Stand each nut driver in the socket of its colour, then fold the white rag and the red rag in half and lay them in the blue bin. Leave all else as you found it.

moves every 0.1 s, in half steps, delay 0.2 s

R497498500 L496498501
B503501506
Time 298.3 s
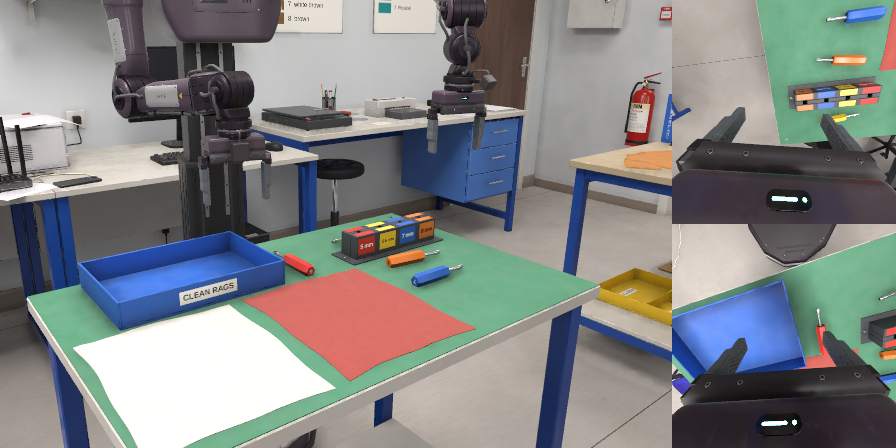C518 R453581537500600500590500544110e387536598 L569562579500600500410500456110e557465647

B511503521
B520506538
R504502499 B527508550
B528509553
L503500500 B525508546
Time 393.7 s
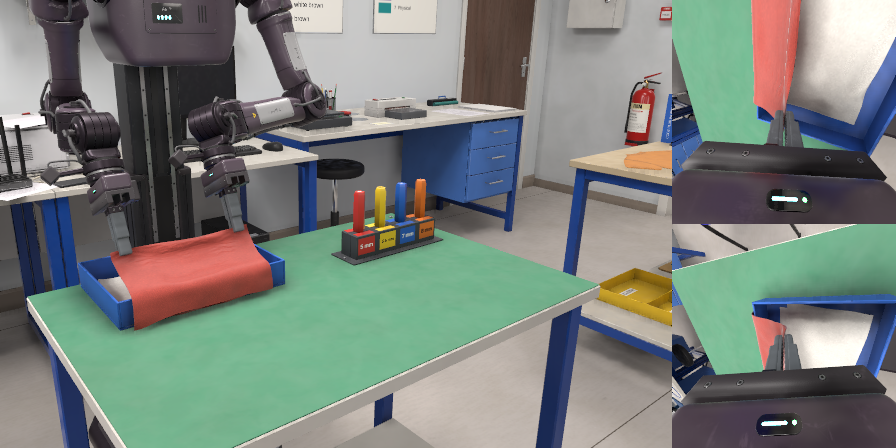C518 R411594490526591467444542572002e350542586 L454594524526591466444542571003e482542621

R472540534506500505500 L473538535506500505500
R474536533506500505500e489492515 L475538534506500505500
R475532531505500504500 L477534530506500505500
R479530529504500502500 L479530529505500504500
R481526525502500503500 L483524524
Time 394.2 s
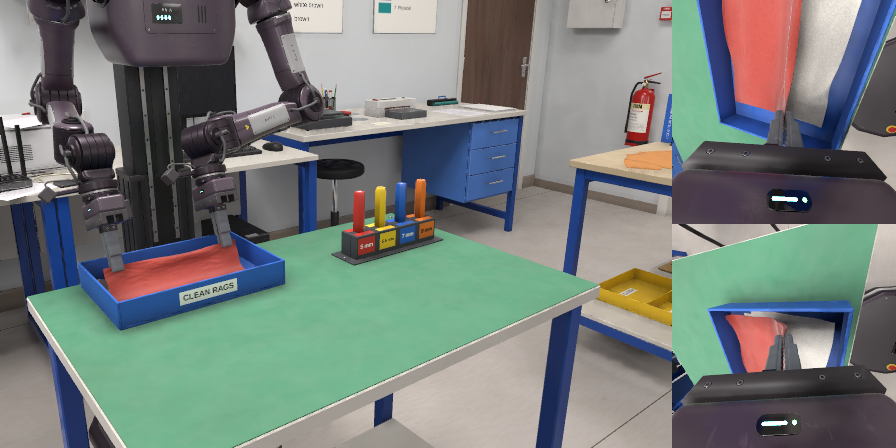C518 R404605500522593472442536574002e345539591 L446605533522593472442536573003e479544626

R485520520 L486520522
R489514515 L490514517
R492510510 L492510513
R496504508
R498500504
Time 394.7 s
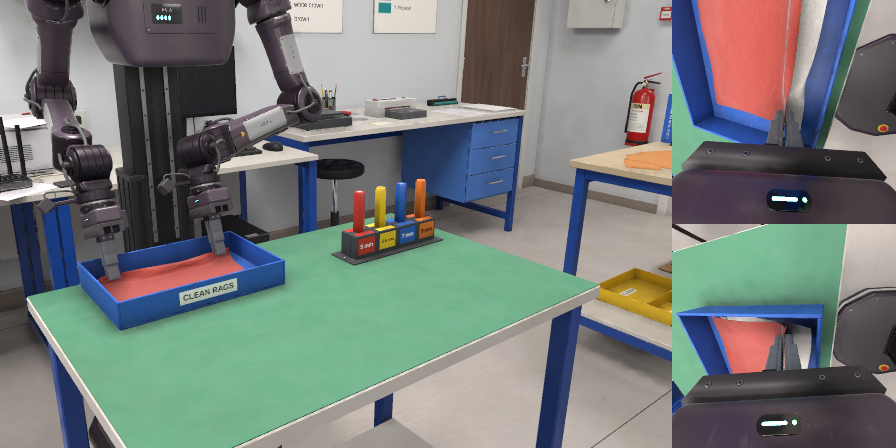C518 R400611504521594473442534574002e341536593 L443611538521594472442535574003e479544627

L501500502
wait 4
R501498502
L501498502
R501498502
hold
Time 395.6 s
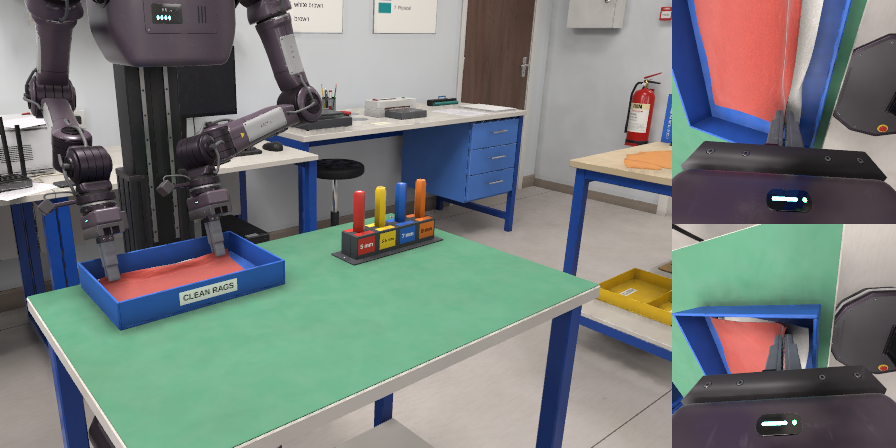C518 R400611505521594473442534574002e341536593 L443611538521594472442535574003e479544627

hold
R499498503500500500519 L499500503500500500518
hold
hold
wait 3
R499496503 L499494503
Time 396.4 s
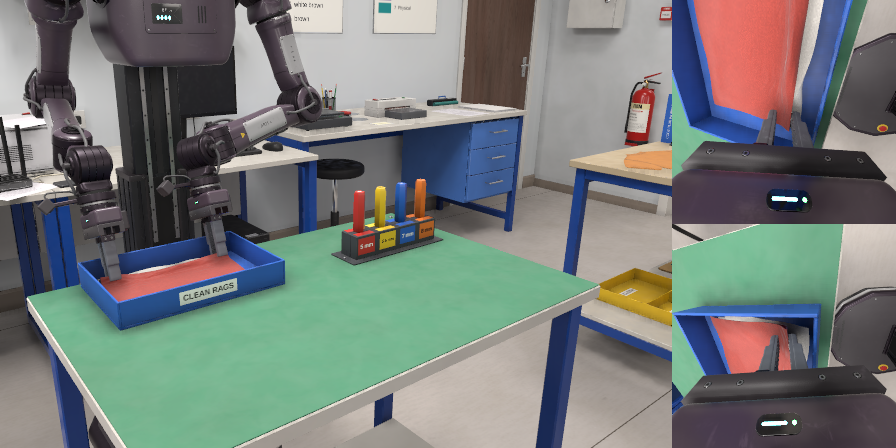C518 R400611505521594473442534574021e341536593 L443611538521594473442535574021e479544627

R496486505 L496484505
R495472506 L496472508
R494456509499500498500 L495458511
R501444502e515494521 L501446502499500498500
R513436487496500498500e528504510 L511436485498500497500
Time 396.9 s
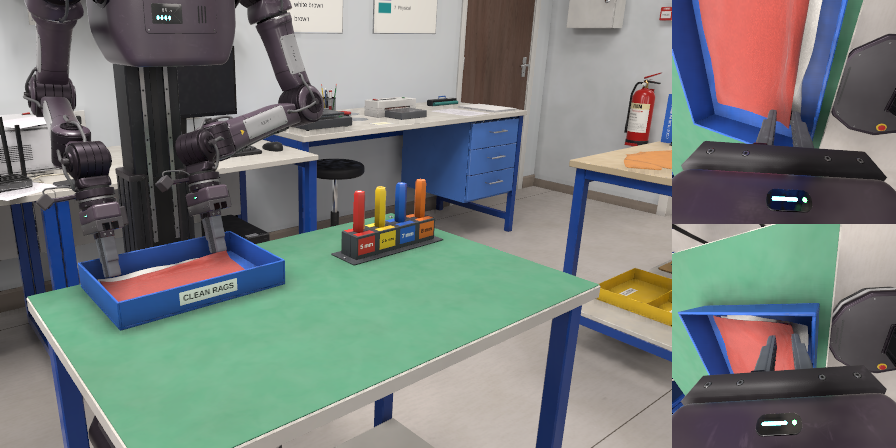C518 R399606505521594473442534574021e340535595 L442607539521594473442535574021e481543627

R527430469495500496516 L526430467495500496517
R539424454495500496500 L538424452495500496500
R543422446494500495539 L543422449494500495539
R543426446494500495500 L541424447494500495500
R533442460495500496500 L533442460495500496500
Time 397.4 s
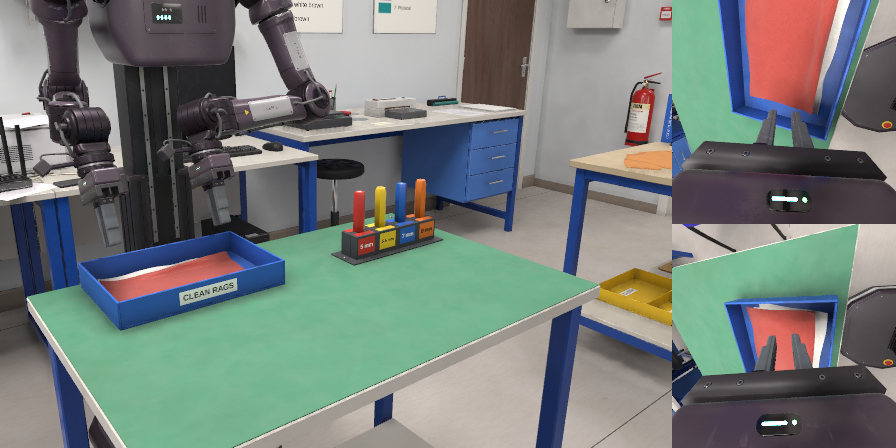C518 R406588498524592470443539573023e353540593 L448588531524592469443539572025e485541622

R515470483 L515470483
R502490499e500506483
R500494500499500498510e498506482 L500494500499500498510
R508484490e515508483 L508484490
R514478485499500498500e528508484 L513478484499500498500
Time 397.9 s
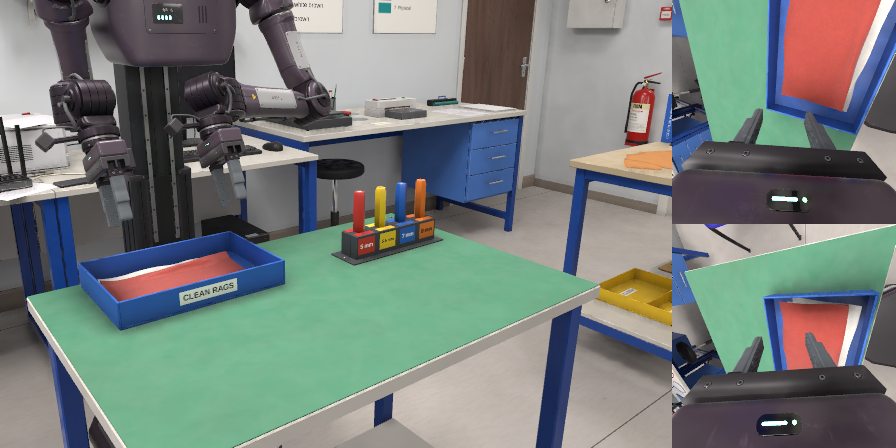C518 R411578490526591467444542571067e359543587 L454578524526591467444542571067e485541619

R510484490e518506490 L510486490
Re505504497
L499498503497500499500
L498498504
hold
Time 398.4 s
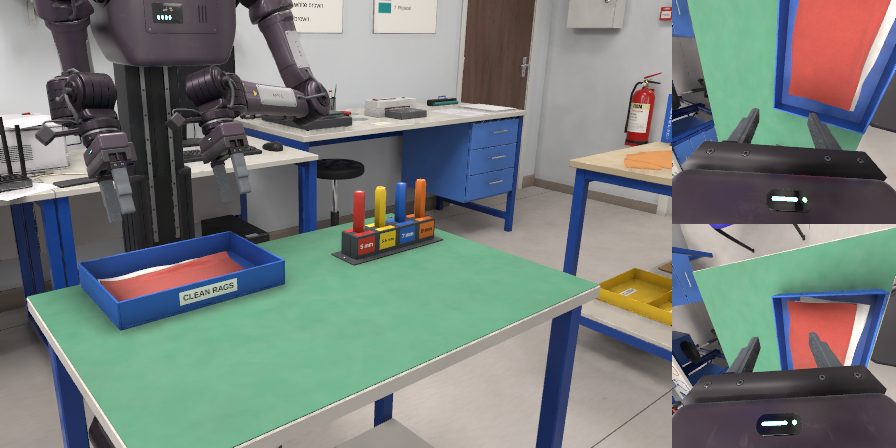C518 R413575488527590466445543571070e363544585 L456575521527590466445543571070e485541617

hold
hold
hold
hold
hold
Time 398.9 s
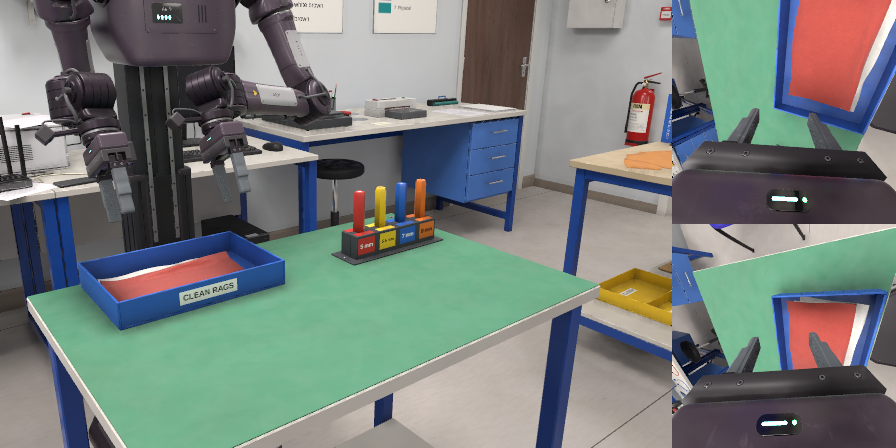C518 R413575488527590466445543571070e363544585 L456575521527590465445544571070e485541617

hold
hold
hold
hold
hold
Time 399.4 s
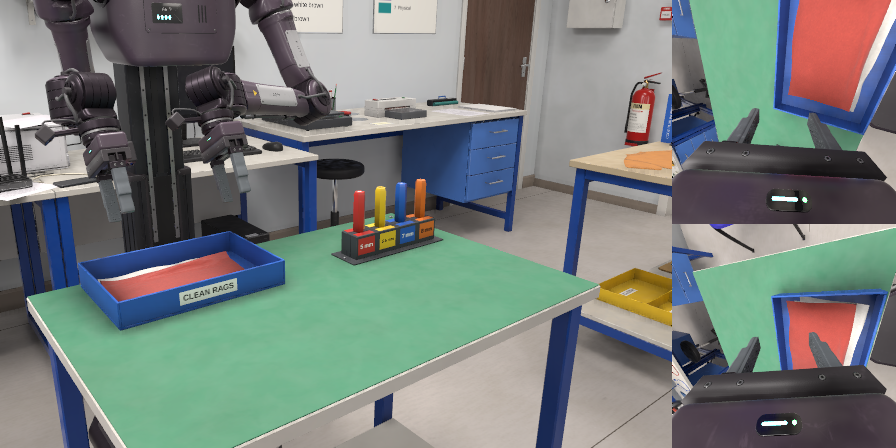C518 R413575488527590466445543571070e363544585 L456575521527590465445544571070e485541617

hold
hold
hold
hold
hold
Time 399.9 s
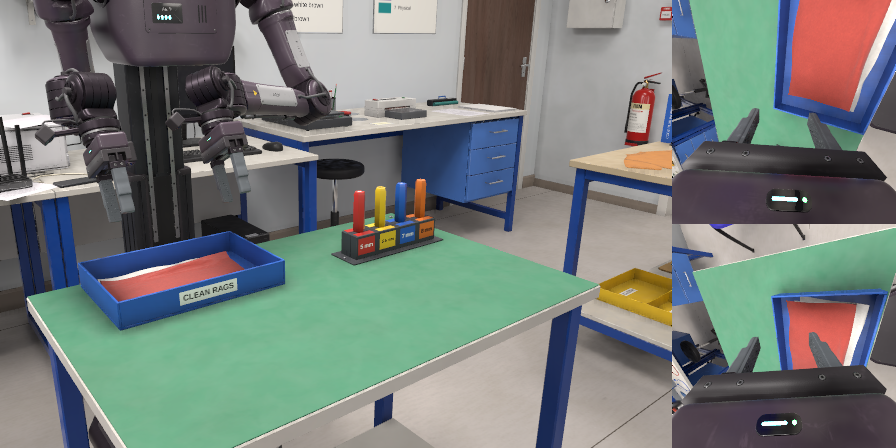C518 R413575488527590466445543571070e363544585 L456575521527590465445544571070e485541617

done
